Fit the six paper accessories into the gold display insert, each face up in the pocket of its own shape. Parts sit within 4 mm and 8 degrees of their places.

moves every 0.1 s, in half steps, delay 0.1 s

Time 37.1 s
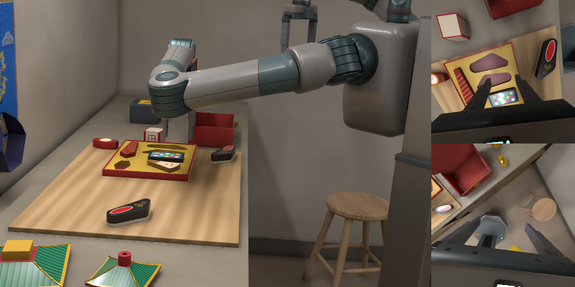C516 R576561764500600500574500568128e651507800 L483620685499600500598501479068e477570603

L631500510499516497500e492496539
L627500509499514497500
L615504509499512497500e495504555
L596510507501510498500e496498547
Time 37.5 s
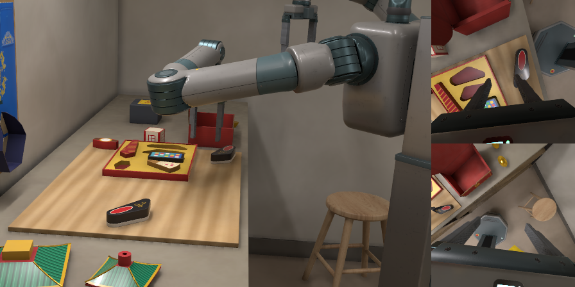C516 R576561764500600500574500568128e651507800 L504620687499600500596501471068e476570610

L570516505501508498500e497498535
L547518502
L525512500
L513506500
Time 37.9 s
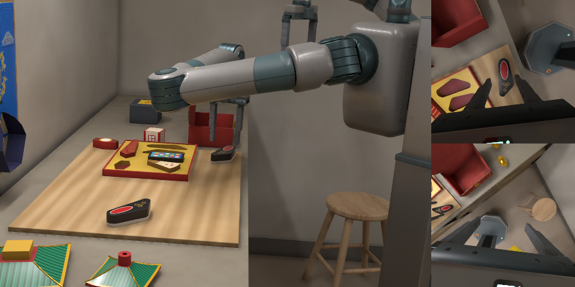C516 R576561764500600500574500568128e651507800 L516623688500600500594500467068e476570615

hold
hold
hold
L502510501
L500522500
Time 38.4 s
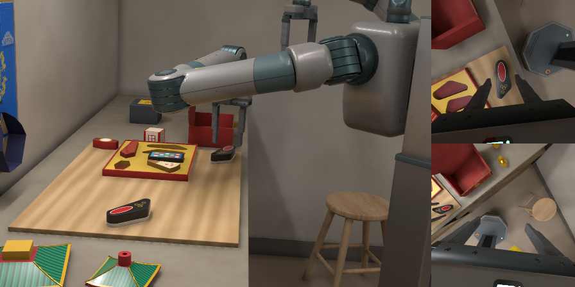C516 R576562764500600500574500568128e651507800 L516624688500600500594500467068e476570615

L500534500
L501536498500502500500
L503530499
L503520499
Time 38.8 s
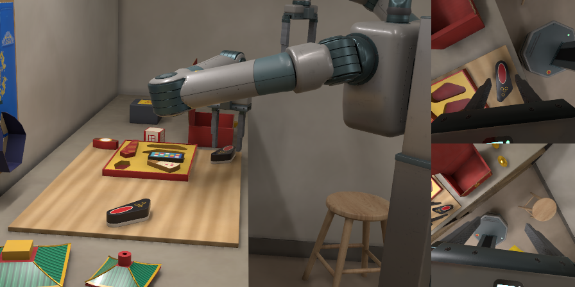C516 R576562764500600500574500568128e651507800 L516629688500600500594500466068e477573614

L502510501
hold
hold
hold
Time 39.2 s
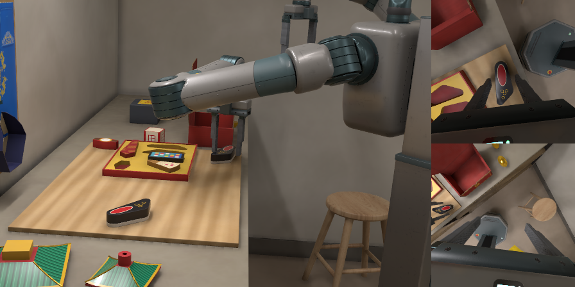C516 R576562764500600500574500568128e651507800 L516631688500600500594500466068e477574614

L503498499500500500475
hold
hold
hold
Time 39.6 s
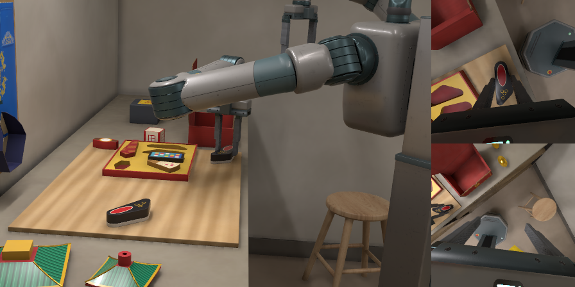C516 R576561764500600500574500568128e651507800 L516631688500600500594500466045e477574614

L500496500
L500484500
L501470498500498500500
L495450494500490500500
L485440489499480502500
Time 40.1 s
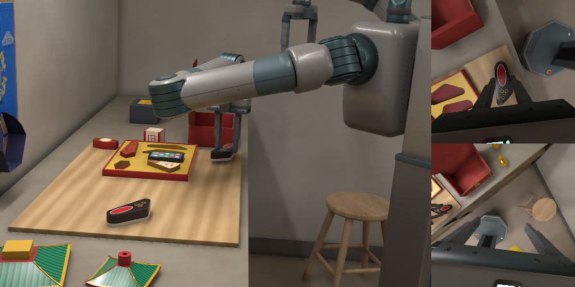C516 R576562764500600500574500568128e651507800 L516628688500600500595500467045e477572614

L467438479499464502500
L452446472500448500500
L439452468500432500500
L431458468500424500500
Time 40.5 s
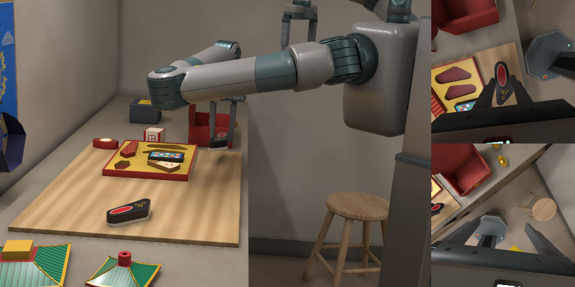C516 R576562764500600500574500568128e651507800 L509618684500600500600500493045e476566608

L427466471500420500500
L427476479500418500500
L428486490500418500500
L426494502499418502500
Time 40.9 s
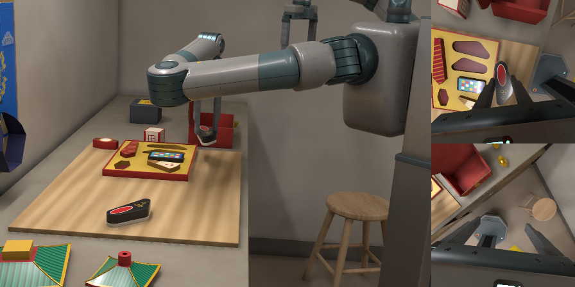C516 R576561764500600500574500568128e651507800 L496614680501600500592499539045e477563599

L426498514499418502500
L429498526499418502500e495494522
L431498539499418502500
L430496549499418502500
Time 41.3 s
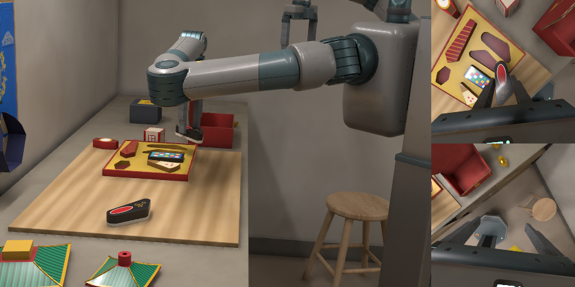C516 R576562764500600500574500568128e651507800 L484614684500600500563500577045e476562601

L431498558501418503500
L433502565501418503500
L442520564501428503500
L451536556502440501500
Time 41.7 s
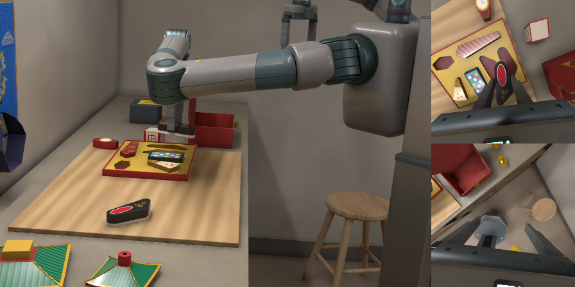C516 R576561764500600500574500568128e651507800 L472615694500600500521500598045e475564611

L466542540502456501500
L477534526501472503500
L491520514499486502500
L496508505499494502500
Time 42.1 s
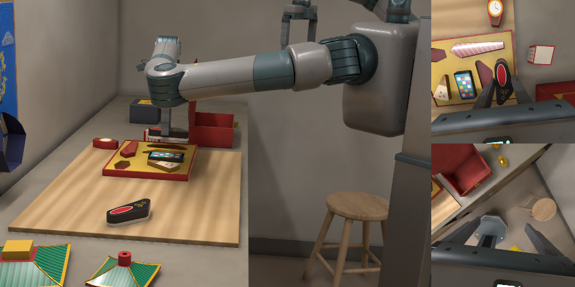C516 R576561764500600500574500568128e651507800 L467621699500600500500500600045e475567616

hold
hold
L503512499
L503526497
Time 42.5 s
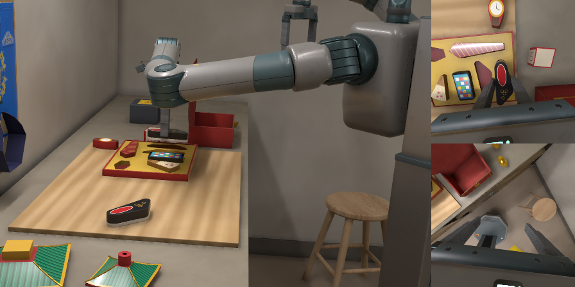C516 R576561764500600500574500568128e652507800 L467622700500600500499500600045e475567616

L505534497
L503532499
L503526499
L502522501
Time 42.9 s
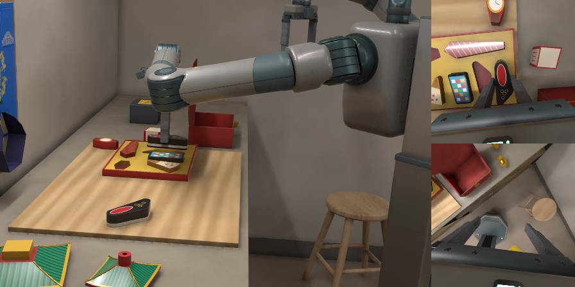C516 R576561764500600500574500568128e652507800 L467628699500600499500501600045e476570616

L502516501
L502510501
hold
L503500499
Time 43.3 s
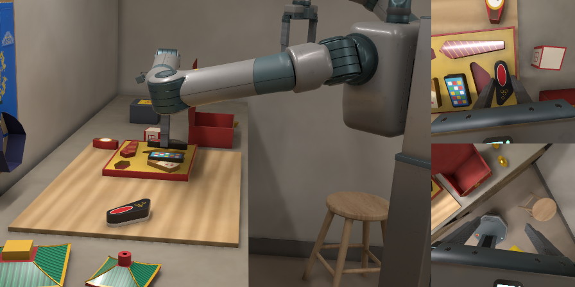C516 R576562764500600500574500568128e652507800 L467630699500600499500501600045e476571616

hold
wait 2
L503498499500500500507
hold
hold
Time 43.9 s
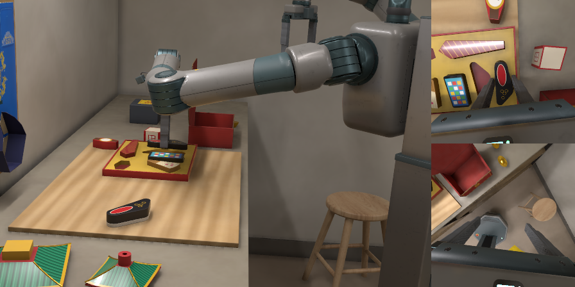C516 R576561764500600500574500568128e652507800 L467630699500600500500500600052e476571615

hold
L502494501
L502480501
L500462500
L487444500502504501500
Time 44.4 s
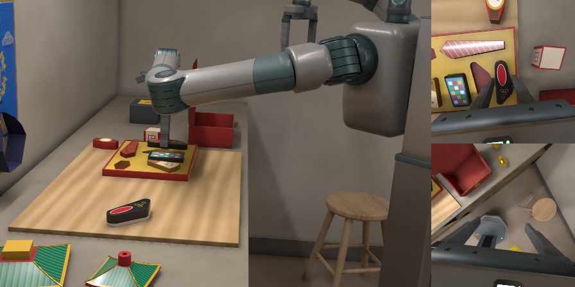C516 R576562764500600500574500568128e652507800 L467628699500600500500500600052e476570616

L470440501502510501513
L438454504500520500500
L410474505500530500500
L384490508500536500500e494474538
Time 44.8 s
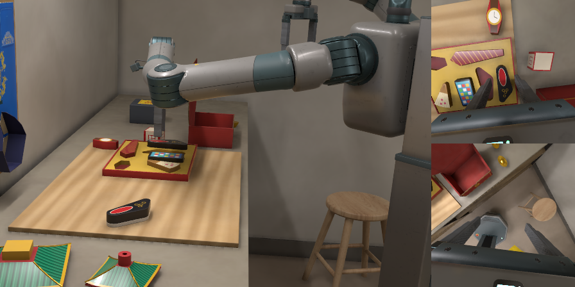C516 R576561764500600500574500568128e652507800 L458620700500600500509500600065e475566618

L369496509499542502500e496478551
L359498508499544502500e499478563
L361498509501544503500e499476575
L374504506501538503500e502478578
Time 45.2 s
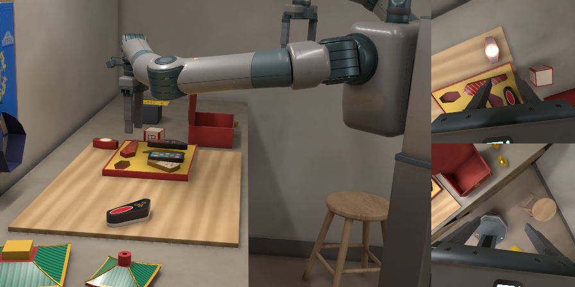C516 R576561764500600500574500568128e652507800 L436620702501600500533500594065e475562627

L396508505501532504500
L425514504501524504500
L451518501499516504500
L475512500499510504500
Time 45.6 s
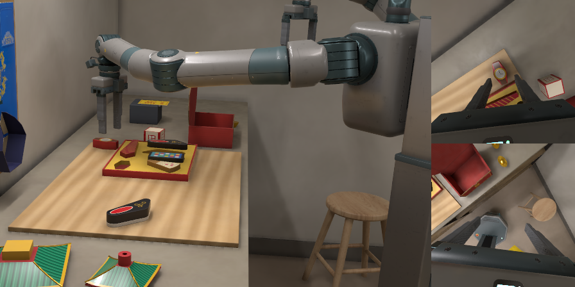C516 R576562764500600500574500568128e652507800 L421623702501600500547499588065e475560637

hold
L498500499
hold
hold
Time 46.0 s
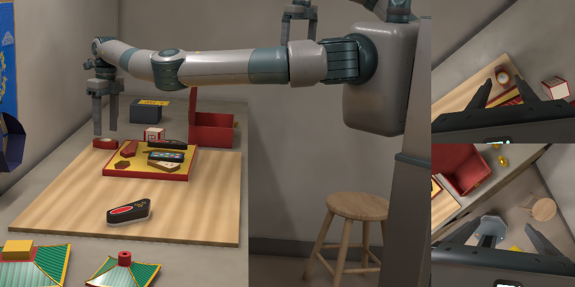C516 R576561764500600500574500568128e652507800 L419624702500600500549500587065e475560638

hold
L504510499
L505522497
L505534497
L503538497
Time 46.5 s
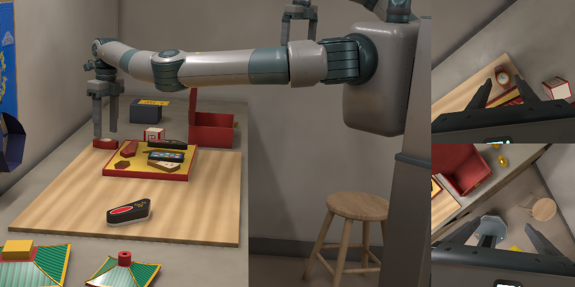C516 R576561764500600500574500568128e652507800 L419626702500600500549500587065e476562638

L503532499
L504522499
L504510501
hold
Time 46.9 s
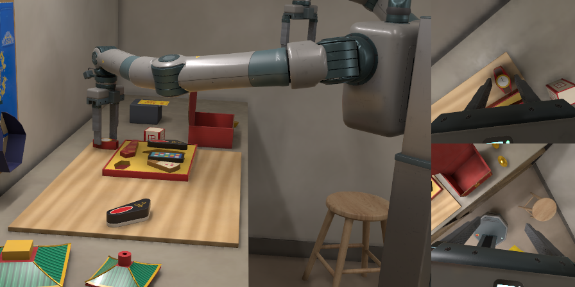C516 R576562764500600500574500568128e652507800 L419631702500600500549500587065e476564638

hold
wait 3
L503496497
hold
hold
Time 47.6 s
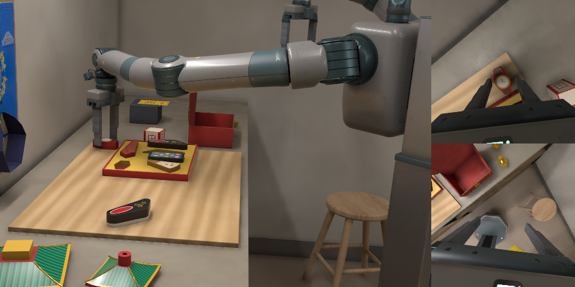C516 R576561764500600500574500568128e652507800 L419632702500600500549500587065e476564638

hold
hold
L504498499500500500475
hold
hold
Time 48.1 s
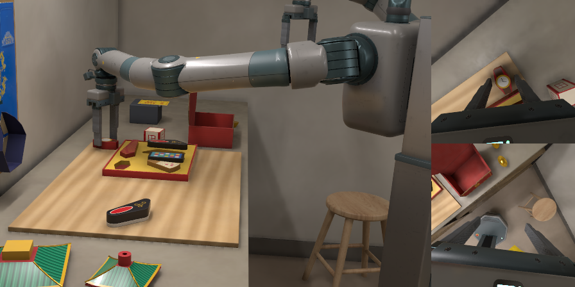C516 R576561764500600500574500568128e652507800 L419632702500600500549500587044e476564638

hold
L503490499
L503476499
L504458493500504500500
L510442482500512500500
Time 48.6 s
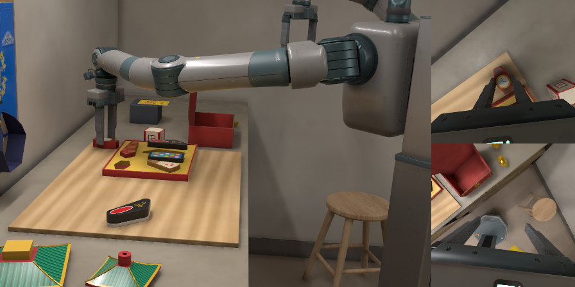C516 R576562764500600500574500568128e652507800 L419630702500600500549500587043e476563637

L518438462500526500500
L526442437502544501500
L535460415500558500500
L540478399500570500500e498494380
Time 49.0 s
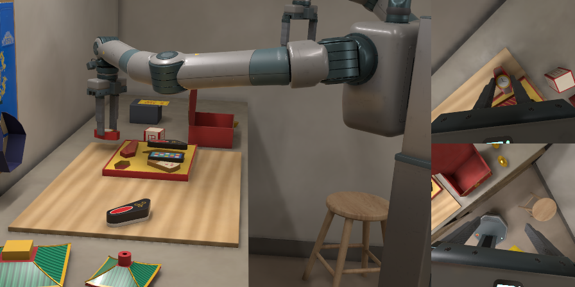C516 R576562764500600500574500568128e652507800 L422621695499600500563500578043e474560625

L544490392499576497500e505494378
L546496389499580497500e509490379
L548498387499580497500
L548498387501580498500
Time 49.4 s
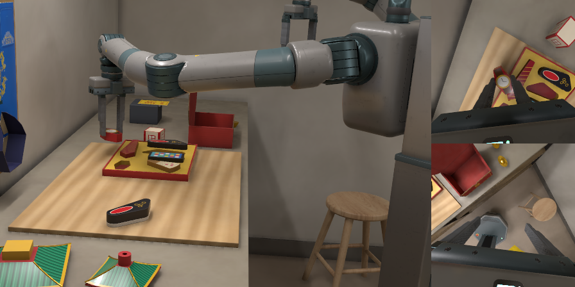C516 R576562764500600500574500568128e652507800 L429619678499600500590501544043e475559603

L548498387501580498500
L548498387501580498500
L544500394498576499500
L540500408498566499500
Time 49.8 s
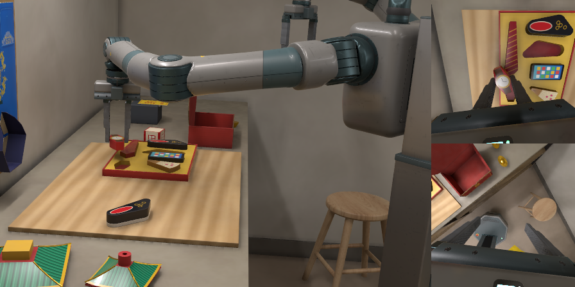C516 R576561764500600500574500568128e652507800 L436619659500600501600500498043e481557583

L531504430500550500500
L521512452500534500500
L513514471501520498500
hold
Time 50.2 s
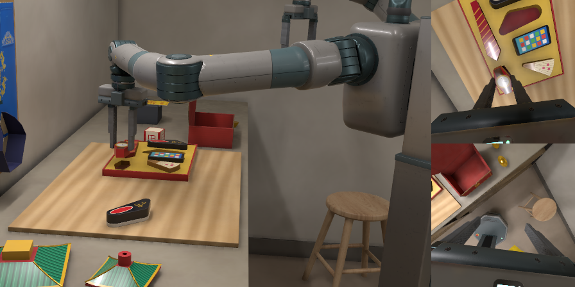C516 R576561764500600500574500568128e652507800 L441621647499600501595501470043e485555573

hold
hold
hold
L502512501
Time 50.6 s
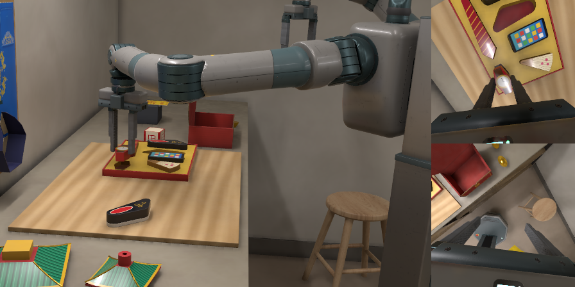C516 R576562764500600500574500568128e652507800 L441622646500600501595500468043e485555572

L502528501
L502536501
L502534501
L502526501
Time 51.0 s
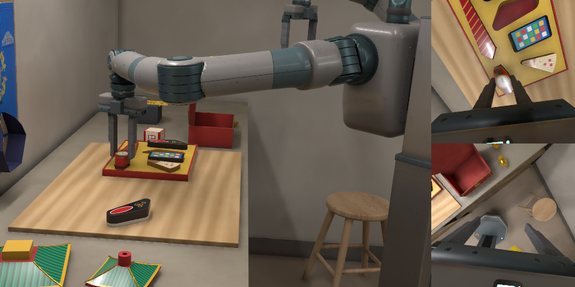C516 R576561764500600500574500568128e652507800 L441627646500600500595500468043e485556573

L502522501499500502500
L502514501
L504510501
hold
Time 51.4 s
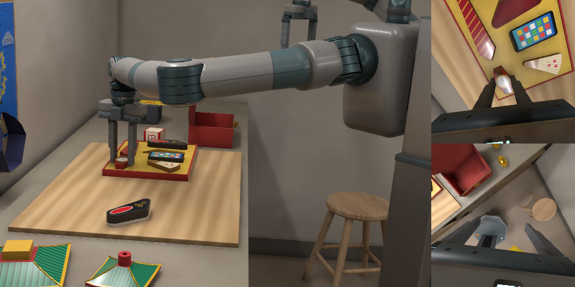C516 R576561764500600500574500568128e652507800 L441631646500600500595500468043e485557573

hold
L503498499
hold
hold
L503498499500500500506
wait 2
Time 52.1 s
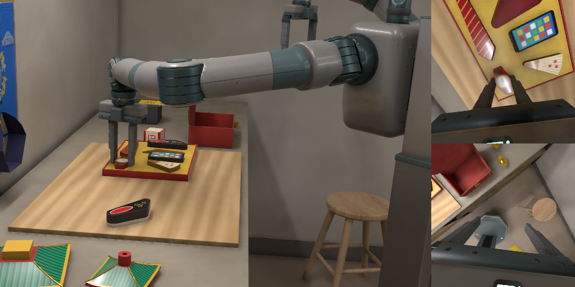C516 R576562764500600500574500568128e652507800 L441631646500600500595500468049e485557573

hold
L502488501
L502470501
L504452493500502500500
L507436479500504500500
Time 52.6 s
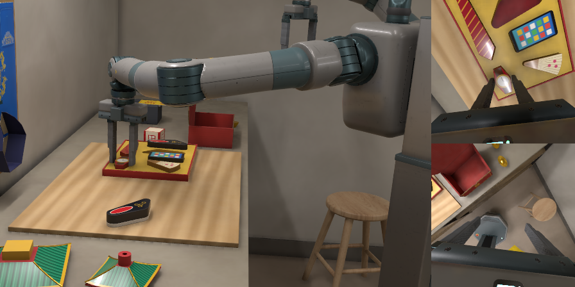C516 R576561764500600500574500568128e652507800 L441629646500600500595500468049e485556573

L512442456500508500519
L517460428500512500500
L521480400500514500500
L525492382500518500500
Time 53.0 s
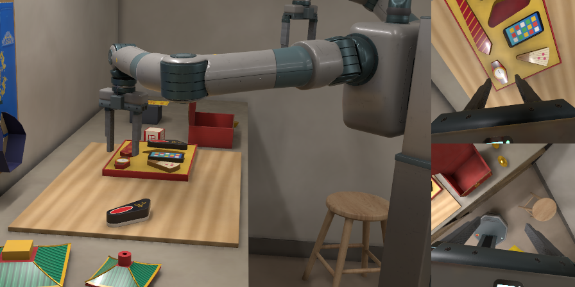C516 R576562764500600500574500568128e652507800 L443621638500600500593500463068e490552564

L528496372500520500500
L529498369500520500500
L530498367500520500500
L528496366500520500500e575456421
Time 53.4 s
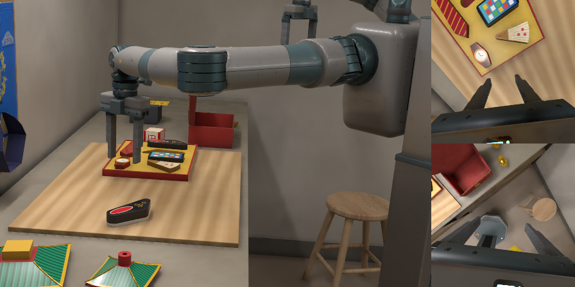C516 R576561764500600500574500568128e652507800 L447620617500600500588501453068e501543548

L530496367500522500500e574458431
L527496368500520500500
L529498369498520499500
L528498366498520499500
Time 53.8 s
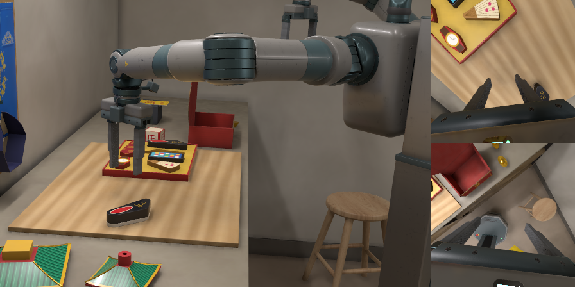C516 R576561764500600500574500568128e652507800 L451620595500600501582501443068e515536536

L530498367498522499500
L528498366500522500500e572470458
L527500376500520500500e566482462
L524506392500516500500
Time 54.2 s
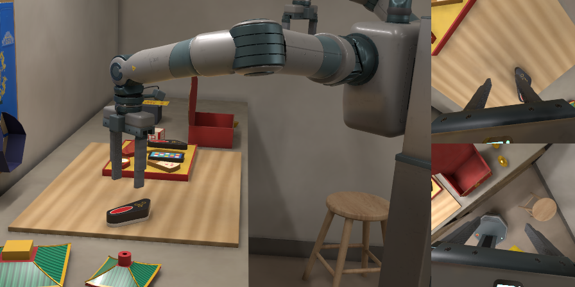C516 R576562764500600500574500568128e652507800 L456620573500600500574500433068e527530529

L518512417500512500500
L514518442498508499500
L508514467
L505508483
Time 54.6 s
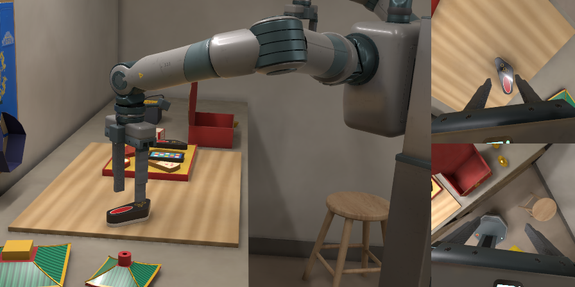C516 R576561764500600500574500568128e652507800 L458623559500600500569500428068e533529526

L504502493499502502500
hold
hold
hold
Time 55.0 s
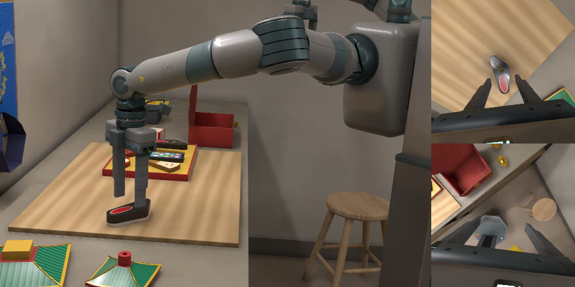C516 R576562764500600500574500568128e651507800 L459624557500600500568500427068e533529526

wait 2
L501498503
hold
L501498503
hold
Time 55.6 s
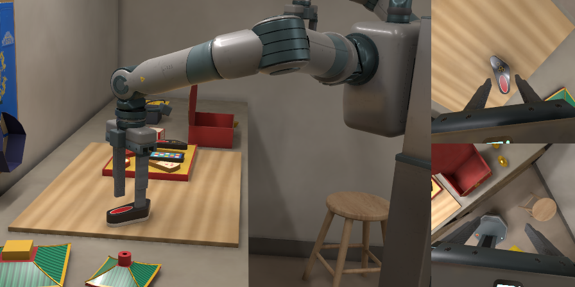C516 R576561764500600500574500568128e651507800 L458624558500600500568500427068e533529526

hold
L501508503
L501520503
L501532503
L502536501
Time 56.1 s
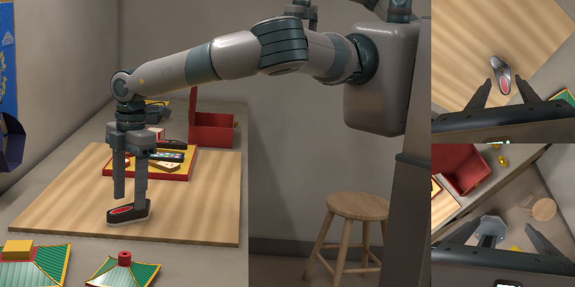C516 R576561764500600500574500568128e651507800 L458627558500600500568500427068e532530526

L502530501
L504522501
hold
hold
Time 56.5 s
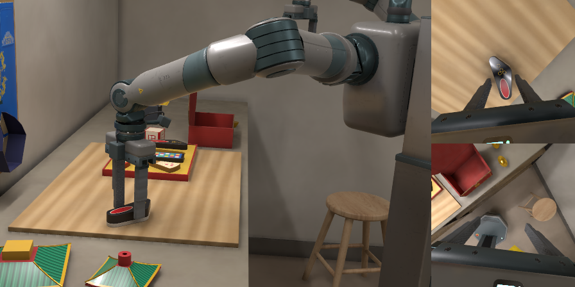C516 R576561764500600500574500568128e652507800 L458632558500600500568500427068e531531527

hold
hold
L503498499500498500475
hold
hold
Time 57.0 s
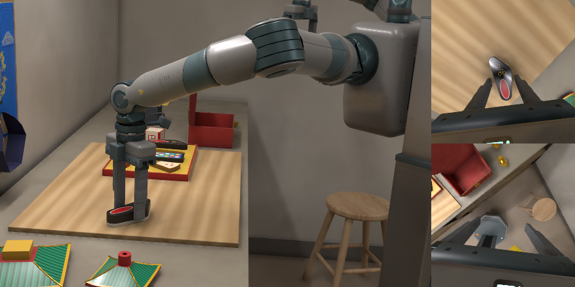C516 R576561764500600500574500568128e652507800 L458632558500600500569500427046e531531527

hold
L502490501
L502478501
L502460507500496500500
L504442520500490500500
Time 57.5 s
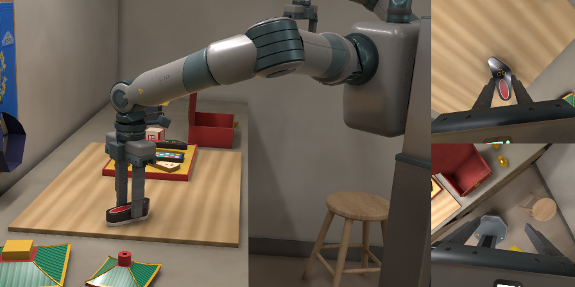C516 R576561764500600500574500568128e651507800 L458630558500600500569500428046e531530527

L506438546500478500500
L510444574500462500500
L512462602500448500500e470506516
L512478621500438500500e452516525
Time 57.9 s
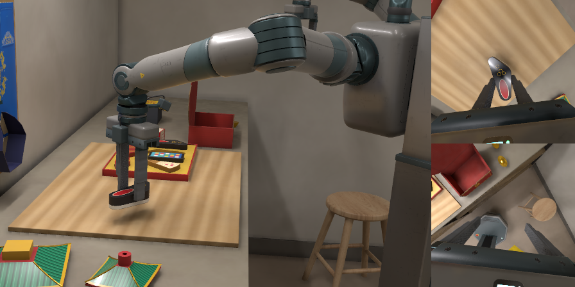C516 R576561764500600500574500568128e651507800 L459621567500600500579500438046e530528528

L513490632500432500500e442524530
L514496635502430501500
L516498635502428501500
L515498637503428499500
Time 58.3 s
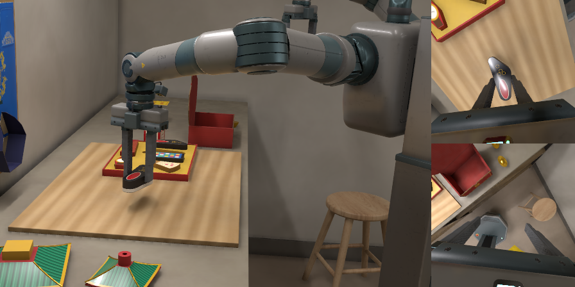C516 R576561764500600500574500568128e651507800 L461619588499600500596500473046e520532533

L515496637501428498500
L515496637501428498500
L515498637500428500500
L515498637502428501500
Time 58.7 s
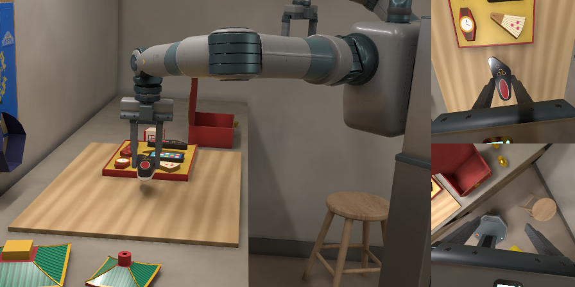C516 R576562764500600500574500568128e651507800 L463619611500600500599500514046e507539543

L515498637502428501500
L515496637502428501500
L514496636500428500500
L515496637500430500500
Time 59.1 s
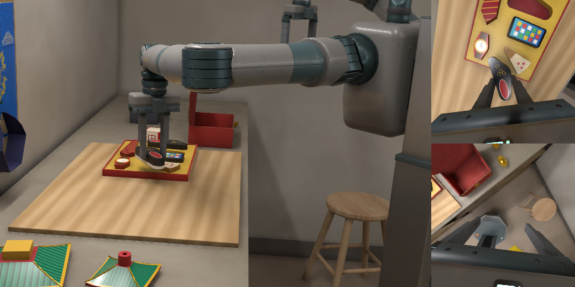C516 R576561764500600500574500568128e651507800 L465619634500600500585500553046e494549557

L515498637500430500500
L515498637502430501500e439548621
L515498637502428501500e444538625
L514496636502428501500
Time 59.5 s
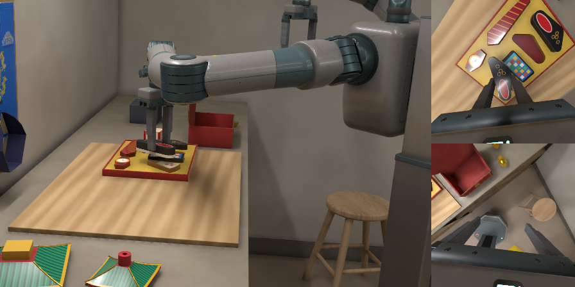C516 R576561764500600500574500568128e651507800 L467619657500600500557500582046e483557577

L515498626500432500500
L513498611500442500500
L513506586500456500500
L509512559502470501500
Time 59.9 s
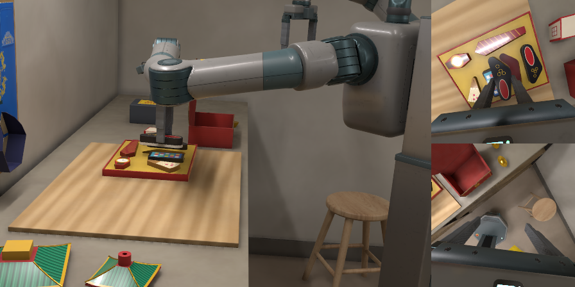C516 R576562764500600500574500568128e651507800 L469619678501600500523500597046e477562596

L506514533501482503500
hold
hold
hold
